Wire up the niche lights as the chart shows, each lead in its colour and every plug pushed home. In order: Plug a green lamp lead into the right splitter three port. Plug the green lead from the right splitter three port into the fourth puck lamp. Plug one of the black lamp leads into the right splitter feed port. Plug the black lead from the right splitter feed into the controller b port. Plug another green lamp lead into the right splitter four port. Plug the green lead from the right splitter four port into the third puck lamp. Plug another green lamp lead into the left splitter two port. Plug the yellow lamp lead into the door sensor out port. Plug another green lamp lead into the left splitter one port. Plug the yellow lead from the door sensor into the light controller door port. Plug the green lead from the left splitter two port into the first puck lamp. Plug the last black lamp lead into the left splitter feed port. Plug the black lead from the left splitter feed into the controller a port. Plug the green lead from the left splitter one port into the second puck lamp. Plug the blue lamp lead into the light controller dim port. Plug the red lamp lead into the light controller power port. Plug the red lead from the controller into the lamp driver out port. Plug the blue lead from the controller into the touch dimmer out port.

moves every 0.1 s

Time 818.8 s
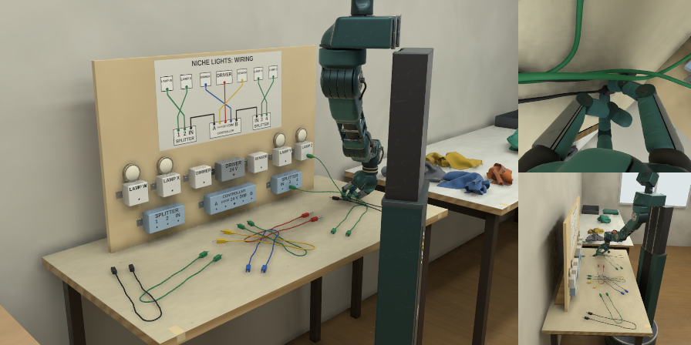C516 R587681786454576545445436553022t500530606i512507651m487507651e580608710

Ri482489487m518489487
hold
hold
hold
Rt500500498
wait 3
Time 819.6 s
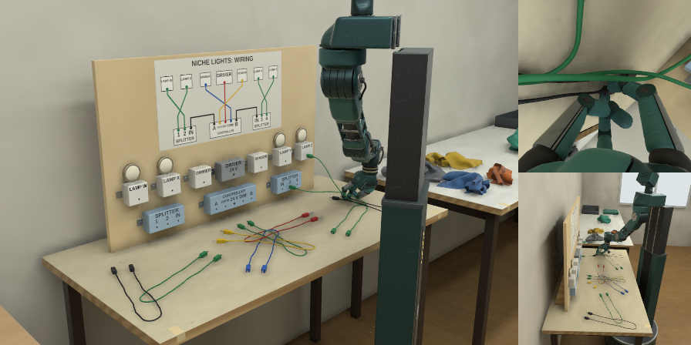C516 R587681785454577545445436553021t500530605i512507649m488507650e580608710

R501494499
R503486498
R506477494502500498500
R508470488503500497500
R508468480504500497500
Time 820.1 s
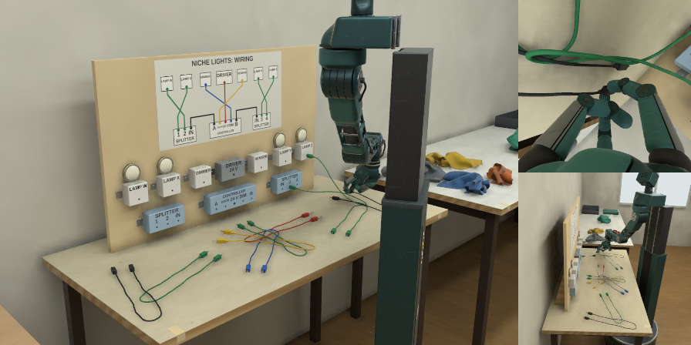C516 R589672783456577547444436552021t500529605i512507649m488507649e579613704

R506469475505500496500
R500473469506500495500
R491476465507501495500
R478482461506501495500
R465487461506501496500
